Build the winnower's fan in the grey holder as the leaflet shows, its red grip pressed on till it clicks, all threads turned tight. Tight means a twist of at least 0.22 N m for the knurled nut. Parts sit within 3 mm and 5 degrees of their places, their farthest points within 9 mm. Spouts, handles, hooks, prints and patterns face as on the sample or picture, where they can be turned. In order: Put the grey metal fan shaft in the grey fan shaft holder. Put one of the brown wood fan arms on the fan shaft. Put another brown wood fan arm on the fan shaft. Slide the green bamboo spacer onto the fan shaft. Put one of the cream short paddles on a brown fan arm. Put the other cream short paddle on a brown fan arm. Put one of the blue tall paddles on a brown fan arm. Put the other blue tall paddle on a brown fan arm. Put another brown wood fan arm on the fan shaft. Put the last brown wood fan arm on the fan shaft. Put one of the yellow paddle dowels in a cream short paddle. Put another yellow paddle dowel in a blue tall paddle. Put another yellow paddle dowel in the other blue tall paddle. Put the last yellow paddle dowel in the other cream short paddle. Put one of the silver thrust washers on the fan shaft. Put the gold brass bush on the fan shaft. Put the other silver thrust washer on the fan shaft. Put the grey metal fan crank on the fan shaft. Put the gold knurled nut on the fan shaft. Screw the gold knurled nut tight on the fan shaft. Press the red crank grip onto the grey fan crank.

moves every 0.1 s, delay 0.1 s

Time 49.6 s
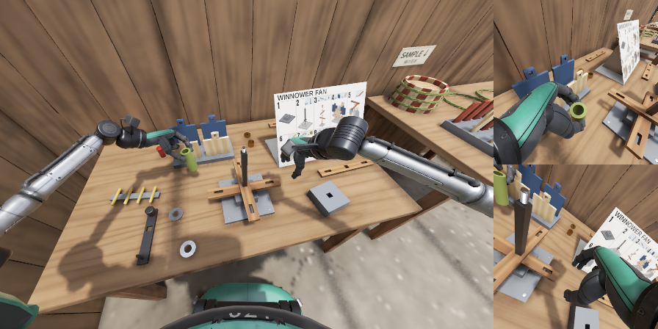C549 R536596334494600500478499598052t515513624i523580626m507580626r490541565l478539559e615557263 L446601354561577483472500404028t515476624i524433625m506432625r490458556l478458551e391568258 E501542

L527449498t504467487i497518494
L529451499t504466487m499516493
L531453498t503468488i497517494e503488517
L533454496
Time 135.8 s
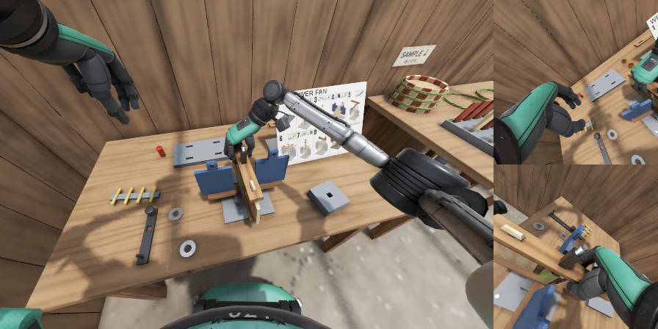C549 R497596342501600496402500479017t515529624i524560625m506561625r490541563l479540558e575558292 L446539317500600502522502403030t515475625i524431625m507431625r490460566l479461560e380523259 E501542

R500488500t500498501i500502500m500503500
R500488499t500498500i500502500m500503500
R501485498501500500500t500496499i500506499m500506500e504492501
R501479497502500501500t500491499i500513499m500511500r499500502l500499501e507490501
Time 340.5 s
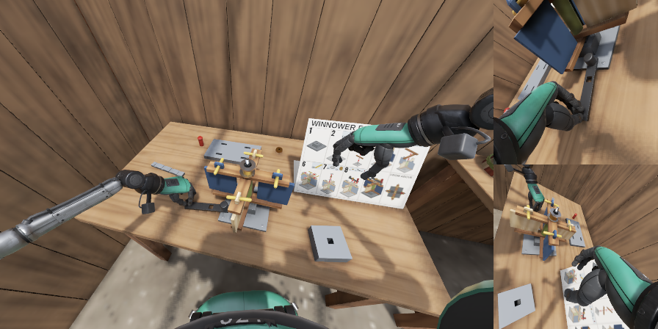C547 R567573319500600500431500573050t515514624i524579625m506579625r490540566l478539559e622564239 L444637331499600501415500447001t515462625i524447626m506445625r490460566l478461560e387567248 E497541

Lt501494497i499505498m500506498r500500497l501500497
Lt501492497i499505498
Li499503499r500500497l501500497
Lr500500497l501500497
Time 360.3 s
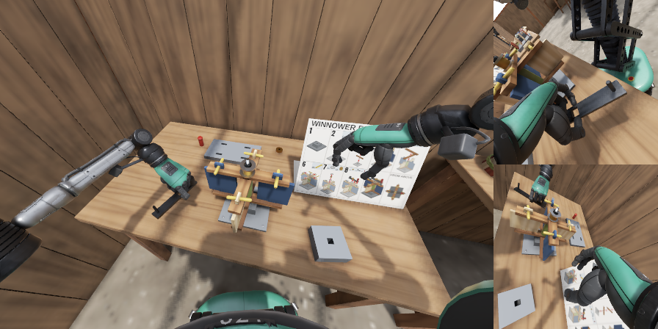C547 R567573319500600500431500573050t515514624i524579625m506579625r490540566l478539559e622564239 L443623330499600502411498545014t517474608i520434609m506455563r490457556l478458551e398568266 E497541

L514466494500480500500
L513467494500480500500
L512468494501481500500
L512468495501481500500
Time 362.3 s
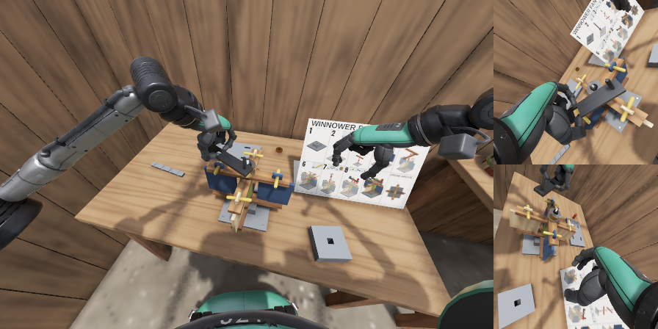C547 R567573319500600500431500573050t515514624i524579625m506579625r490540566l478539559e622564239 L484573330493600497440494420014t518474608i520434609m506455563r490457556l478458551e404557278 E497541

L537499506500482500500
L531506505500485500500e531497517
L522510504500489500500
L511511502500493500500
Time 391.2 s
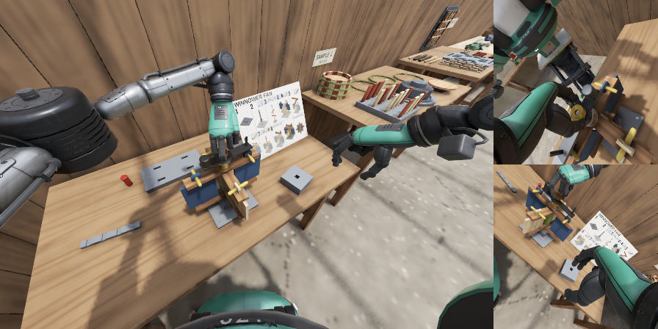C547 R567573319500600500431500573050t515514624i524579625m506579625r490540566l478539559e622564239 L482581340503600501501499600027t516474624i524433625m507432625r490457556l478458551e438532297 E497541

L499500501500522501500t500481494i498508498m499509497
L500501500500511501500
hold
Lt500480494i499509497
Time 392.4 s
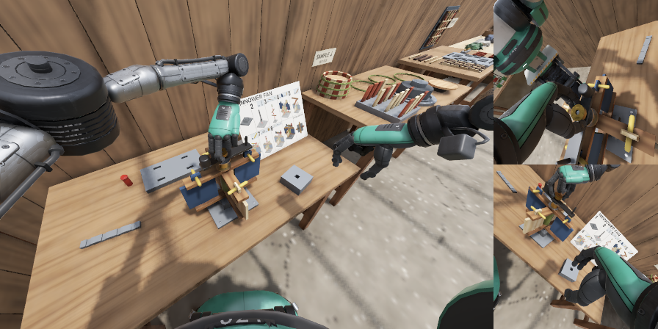C547 R567573319500600500431500573050t515514624i524579625m506579625r490540566l478539559e622564239 L482580340500600500516500599033t516477624i524430625m506430625r490457556l478458551e445523297 E497541

L499488500500453500500r500502506e466495496
L498492500500444499500r500501504l501503504e452492492
L499495500500441499500r500503504l501501504e444493487
L499498499500441499500r500502504l500501504e442492482
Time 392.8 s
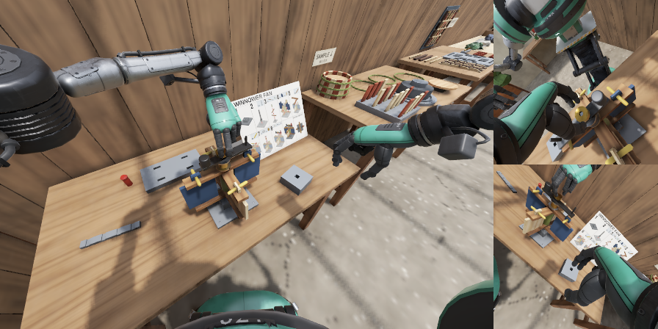C547 R567573319500600500431500573050t515514624i524579625m506579625r490540566l478539559e622564239 L482577340500600500451500587040t515481624i524425625m506426625r490459561l479461555e433521296 E497541

L500499500500441500500
L500499500500441499500l500500502e448486472
L500499500501441499500r500499502
L500498499501442499500l501500501e466473469
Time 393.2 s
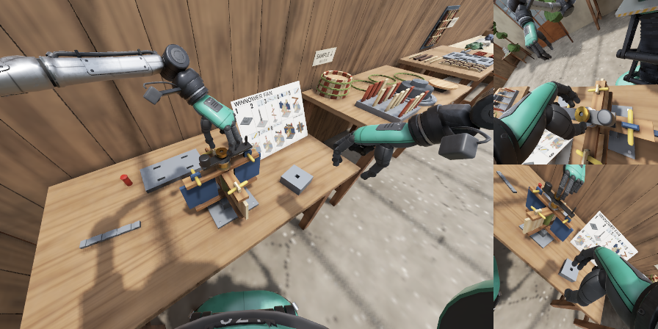C547 R567573319500600500431500573050t515514624i524579625m506579625r490540566l478539559e622564239 L482576339500600499403500523040t515481624i524425625m506426625r490461564l478461559e411517287 E497541

L500499499501444499500
L500499500501448499500e498453476
L501499500501453500500
L502499499500457500500
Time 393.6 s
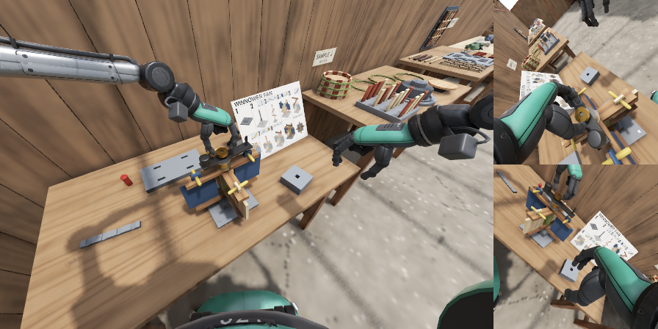C547 R567573319500600500431500573050t515514624i524579625m506579625r490540566l478539559e623564239 L483576339501600499414501450040t515481624i524425625m506426625r490460566l479461559e403503276 E497541

L500500499500462500500e549441484
L498499500500468500500e539462488
L498499500500472501500e526480494
L499500501500474500500e520488497
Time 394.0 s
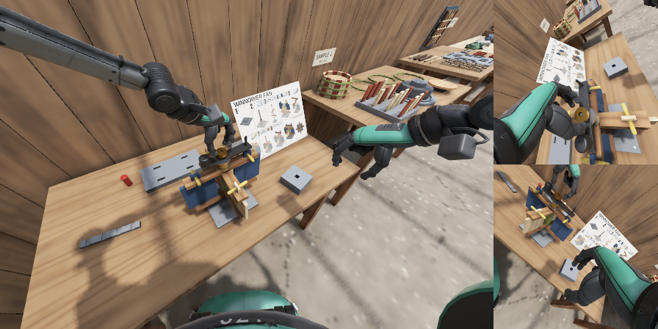C547 R567573319500600500431500573050t515514624i524579625m506579625r490540566l478539559e622564239 L483576339501600499448500414040t515481624i524425625m506426625r490460566l479461559e418481270 E497541

L500499501501472500500e517492501
L501500500500461500500e510504510
L502499500500449500500e506516521
L501500501501442500500e509527530
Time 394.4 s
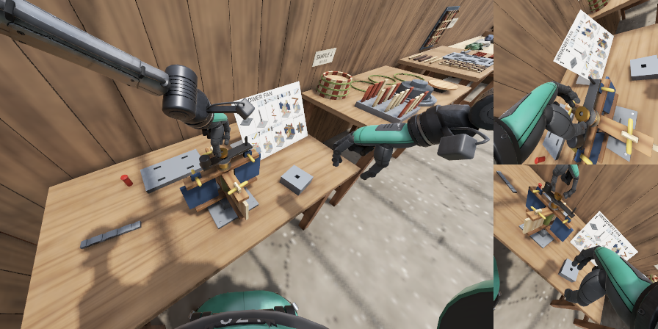C546 R567573319500600500431500573050t515514624i524579625m506579625r490540566l478539559e622564239 L483576339501600499493499400040t515481624i524425625m506426625r490460566l479461559e424479271 E497541

L500499501500441500500e518528531
L500500500500441500500e527527530
L500500499499441500500e526535531
L500504498499441500500e524541530
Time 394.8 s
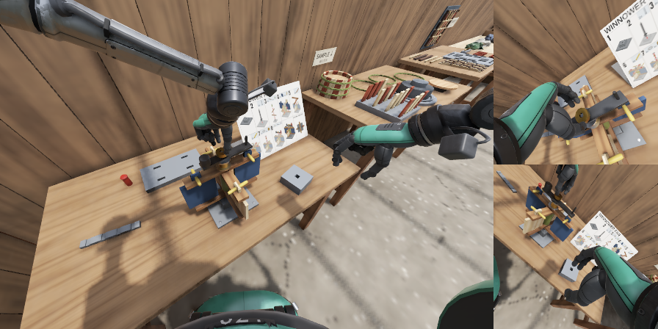C547 R567573319500600500431500573050t515514624i524579625m506579625r490540566l478539559e622564239 L482576339501600500568500427040t515481624i524425625m506426625r490460566l479461559e431489282 E497541

L499510498499442500500e528539525
L500512498499452500500e528525515
L501511499499465500500e523515508
L500506499499481500500
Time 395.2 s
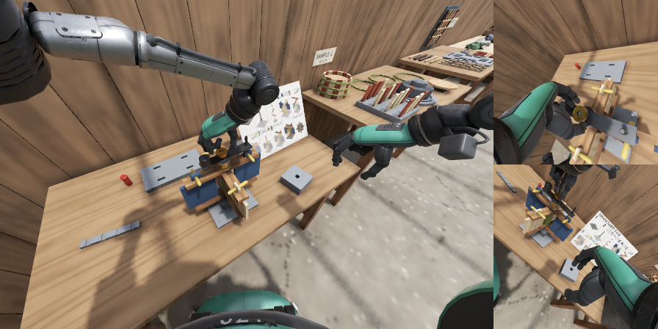C547 R567573319500600500431500573050t515514624i524579625m506579625r490540566l478539559e622564239 L482579339500600500600499492040t515481624i524425625m506426625r490460566l479461559e441503292 E497541

hold
hold
hold
L500500500500502500500t500497500i500502500m501503500
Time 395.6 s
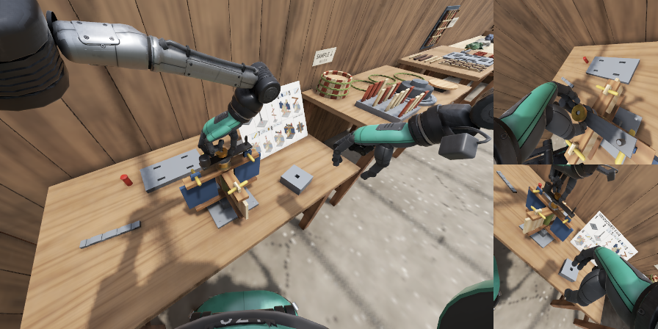C547 R567573319500600500431500573050t515514624i524579625m506579625r490540566l478539559e622564239 L482580339500600499600500503040t515481624i524425625m506426625r490460566l479461559e445505293 E497541

L501500500500503500500t500495500i500504500m501505500
L500500500500504500500t500495500i500504500m500505500
L500500500501504500500t500496500i500504500m500505500
L500499500501505500500t500496500i500504500m499500500
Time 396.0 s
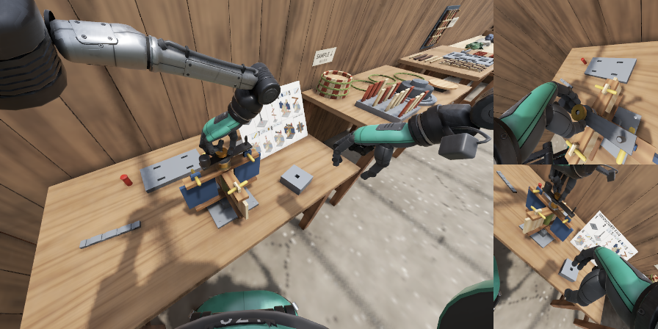C547 R567573319500600500431500573050t515514624i524579625m506579625r490540566l478539559e622564239 L482580339500600499600500499032t515477624i524429625m506431625r490460566l479461559e444505293 E497541

L500499500500508500500t500501500i500504500m500499500
L500500500500516500500t501484496i499506498m500508497r500500499l500500499
L500500500500526500500t502472490i498513496m500515494r500500497l500500497
L500500500500539500500t501476493i499510497m500512496l501500497
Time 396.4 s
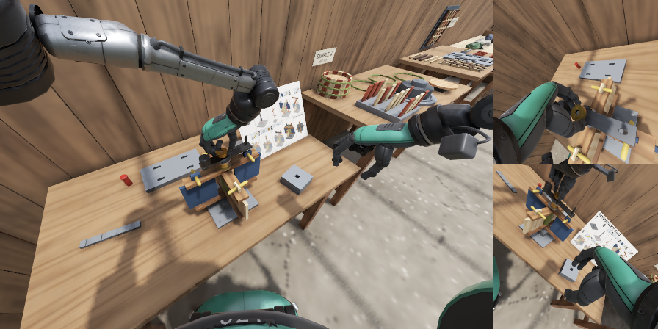C547 R567573319500600500431500573050t515514624i524579625m506579625r490540566l478539559e622564239 L482580339500600500598500482028t516475624i524431625m506432625r490460565l479461559e442503292 E497541

L500499500500550500500t501475491i499511497m499513495r500500497e461494491
L499499500500556500500t500476492r500500497l501499497
L499499500500558500500t500474491i498512497m500514495
L499499500500558500500t500472490i498513497m500515495r500500497l500500498e451498480
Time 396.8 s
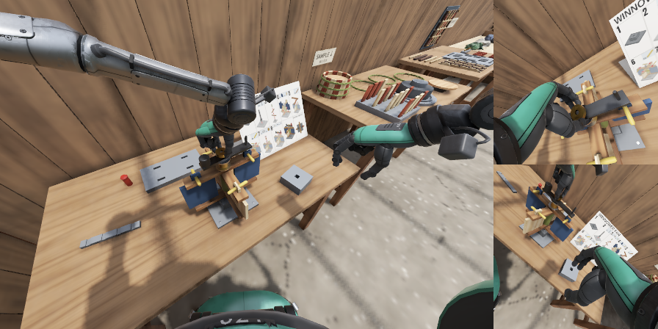C547 R567573319500600500431500573050t515514624i524579625m506579625r490540566l478539559e622564239 L482580339500600499563499422026t517473624i524432625m505432625r490460561l479460555e428501289 E497541

L500499500500558499500t500470489i498513496m500516494r500500497l500500498
L500500500500558499500t500472490i498512497m500514495l500500498e454508477
L499500500500556500500t499476491i498510497m501513495r499499498l500499498
L499500500500550500500t499478493i499508498m501511496
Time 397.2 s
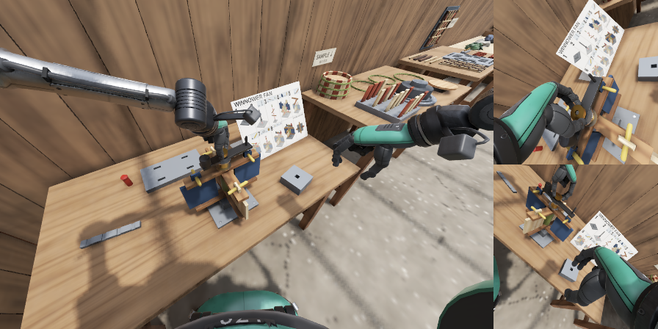C547 R567573319500600500431500573050t515514624i524579625m506579625r490540566l478539559e622564239 L483580339501600499485499401026t516473624i524433625m505432625r491460558l479460552e409502280 E497541

L500500501500543499500t499481494i499508498m500510496l500499499
L500500500499539499500t498482495i499507498r500499499l500499499
L500499500500539500500t498485496i499505498m500508497
L501499501500540500500t498489497i499503499m501506498r500498499l500499499e490538506
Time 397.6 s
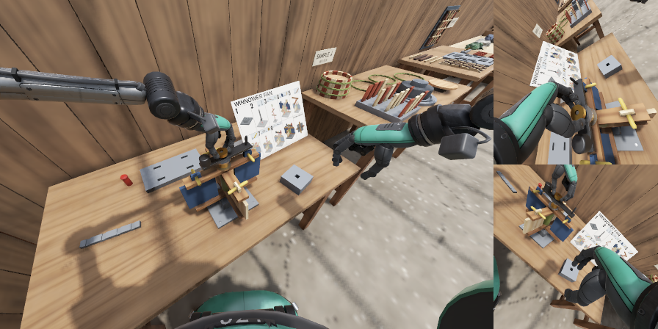C547 R567573319500600500431500573050t515514624i524579625m506579625r490540566l478539559e622564239 L483580339501600499432500427027t516474624i524433625m505432625r490459557l478459551e399508276 E497541

L500500501500541499500t499487497i499504499m501507498e495546509
L499500500500545499500t499483495i499506499m500509497
L499500500500549500500t499479493i499508498m500511496
L501500500500554500500t500475492i499510498m500512496
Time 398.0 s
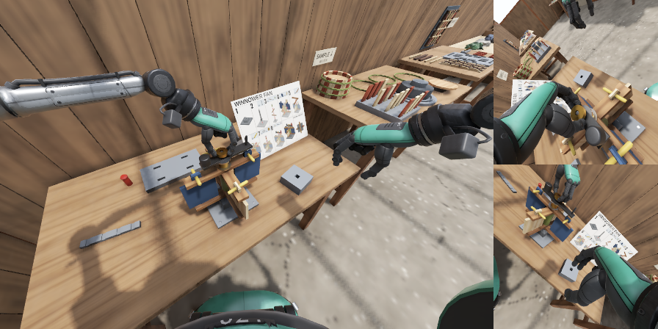C547 R567573319500600500431500573050t515514624i524579625m506579625r490540566l478539559e623564239 L482580339501600500402501478027t516474624i523432625m506432625r490457556l478458550e398523279 E497541

L501500500500557500500t500473491i499511497m500514495e539514528
L501500500500558500500
L501500500500559501500t500475491
L501500499500559501500t500477492i498509497m500513495e559499524
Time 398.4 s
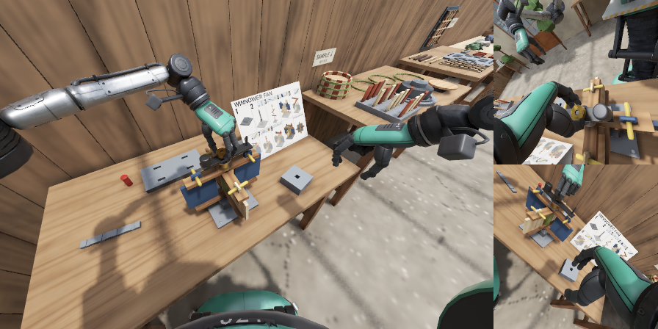C547 R567573319500600500431500573050t515514624i524579625m506579625r490540566l478539559e622564239 L482581339501600500415501553026t516473624i524433625m506432625r490457556l478458550e412530289 E497541

L501500499501559501500t499478493i498508498m500512496
L501500499501558501500t499479493
L501500499501557502500i499508498m499511496e550488508
L500499499500549502500t499480494
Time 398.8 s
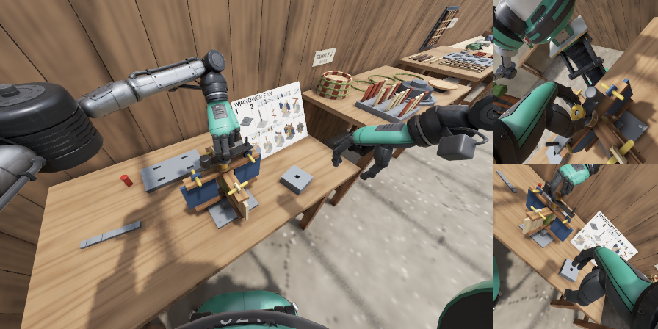C547 R567573319500600500431500573050t515514624i524579625m506579625r490540566l478539559e622564239 L482581339503600500481501598027t516474624i524433625m507432625r490457556l478458550e433531297 E497541

L500499500501538503500t499479494
L500499500501524502500t499479493m500512496
hold
hold
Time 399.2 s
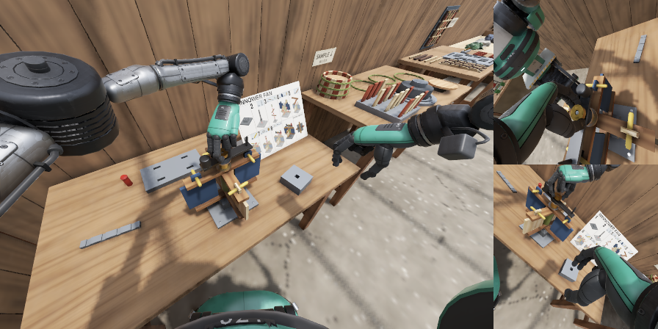C547 R567573319500600500431500573050t515514624i524579625m506579625r490540566l478539559e622564239 L482581339502600499527500596027t516473624i524433625m506432625r490457556l478458550e445523297 E497541

L499499501501499502500t499480494m500511496e503494499
L500499501501498502500t499491498i499504499m500505498
L500499500501497501500t500501500i500499500m499500500
L501499499500495500500t500501500m500499500
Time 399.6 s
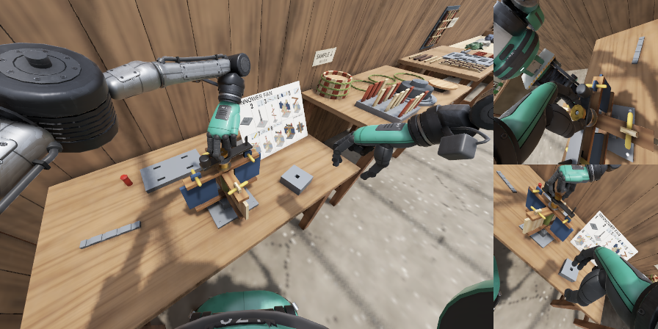C547 R567573319500600500431500573050t515514624i524579625m506579625r490540566l478539559e622564239 L482580340500600500525500597028t516474624i524432625m506431625r490457556l478458550e446522297 E497541

L500495500500486500500t500501500i500498500m500498500
L500492500500475500500t500501500i500498500m500498500
L500489500500460500500t500503500i500497500m500496500e474496498
L499490499500449500500t500504500i500496500r500500503l500502504e460493495
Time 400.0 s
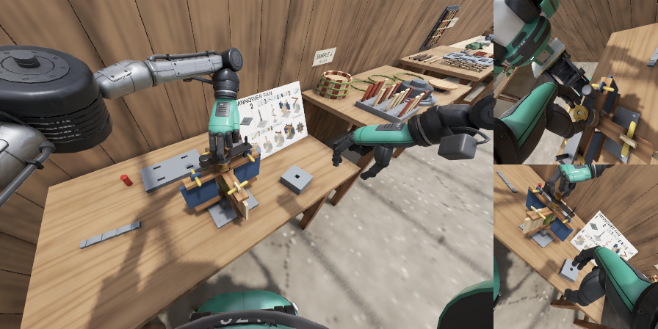C547 R567573319500600500431500573050t515514624i524579625m506579625r490540566l478539559e622564239 L482578339500600500500500600033t516477624i524430625m506429625r490457556l478458550e443522297 E497541

L499493500500443500500r500501504l500501503e449492489
L499496500500441500500m501499500r500502507l501502505e442496484
L499498500500441499500r500501504e440500480
L499500499500441499500r500499503l500500502
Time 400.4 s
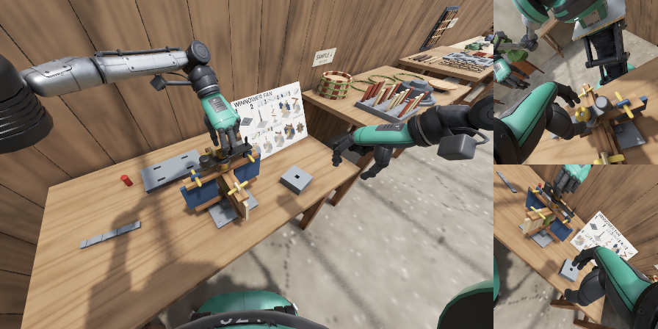C547 R567573319500600500431500573050t515514624i524579625m506579625r490540566l478539559e622564239 L482576340499600500428500570040t516480624i524426625m506426625r490459562l478460555e425520294 E497541

L500499500501441499500r500500502l500500502e449488471
L500499500501441499500r500500502
L500499499501444499500t499500500l500500502e471472471
L500500499501447499500r500501501
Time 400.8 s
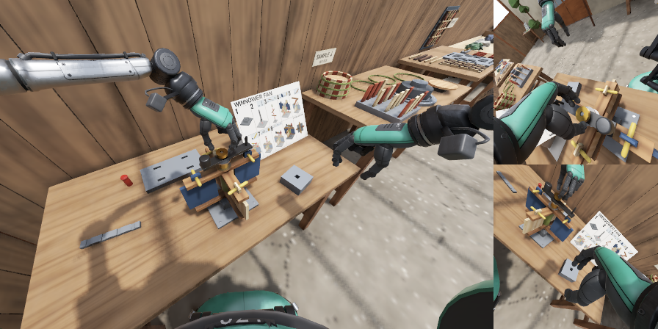C547 R567573319500600500431500573050t515514624i524579625m506579625r490540566l478539559e622564239 L483576339500600499400500495040t516480624i524426625m507426625r490459564l478461558e405516283 E497541

L500499500501452500500r500501501l501500501e500455479
L501499500500458500500r500501501
L502500499500462500500e534440486
L501500499500464500500l500500501
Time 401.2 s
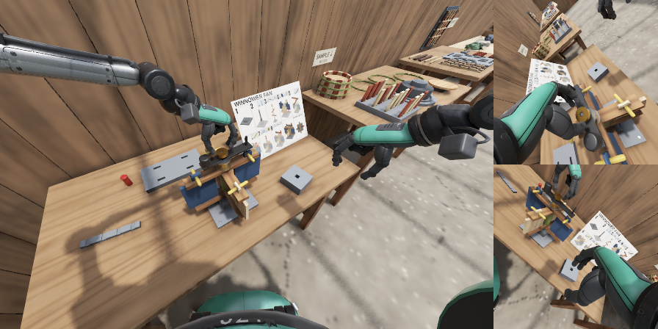C547 R567573319500600500431500573050t515514624i524579625m506579625r490540566l478539559e622564239 L483576339501600499423500436040t515480624i524426625m507426625r490460566l479461559e404499274 E497541

L499499500501467500500e548451487
L499499500500469500500e536471491
L499500500500469500500e525486497
L499500501500461500500e515498506
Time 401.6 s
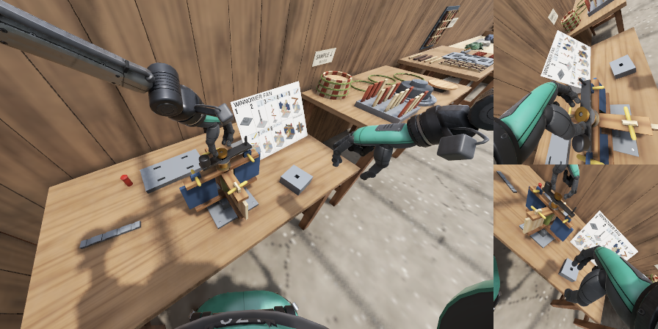C547 R567573319500600500431500573050t515514624i524579625m506579625r490540566l478539559e622564239 L483576339501600499459499409040t515480624i524426625m507426625r490460566l479461560e420480270 E497541

L501500501500450500500e508512518
L501499501501443499500e508524528
L501499500500441500500e514530532
L500499500500440500500e526526530
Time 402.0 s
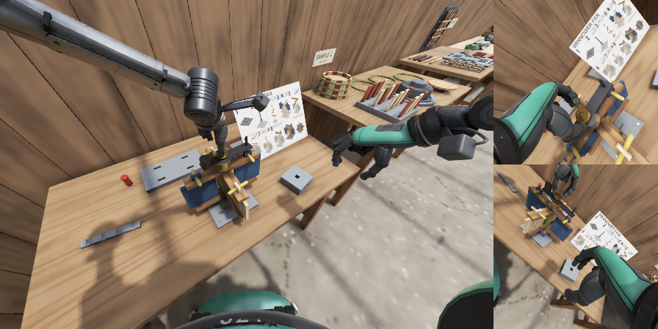C546 R567573319500600500431500573050t515514624i524579625m506579625r490540566l478539559e622564239 L483576339501600500527499404040t515480624i524426625m507426625r490460566l479460560e425483275 E497541

L500500499499440500500e528532531
L501503499499441500500e524542532
L500509498499441500500
L499512498499449500500
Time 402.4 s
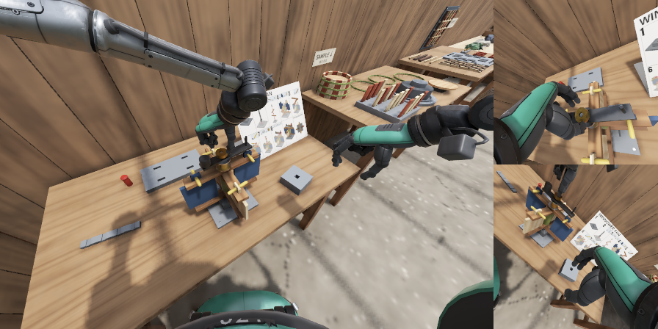C546 R567573319500600500431500573050t515514624i524579625m506579625r490540566l478539559e622564239 L482577340501600500589499455040t515480624i524426625m507426625r490460566l479460560e435496288 E497541

L500512499499461500500e524517509
L500508499499476500500
L500503499
hold
